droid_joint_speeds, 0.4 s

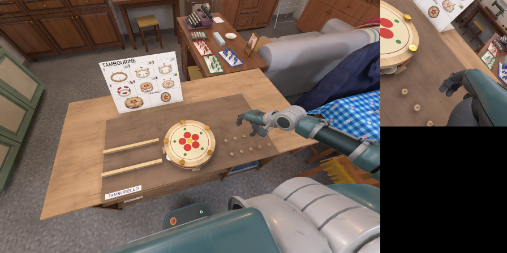R joints -46 72 23 114 69 -36 -2, 394 -377 137, 0 0 -100, 95 32 0, 60, tips 15 9 124, 24 84 126, 6 84 125, -10 40 66, -21 39 59. Torso joints 815. Base. Camera 118 -25 722, 52 -14 -84, -27 -96 0

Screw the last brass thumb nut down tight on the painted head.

done
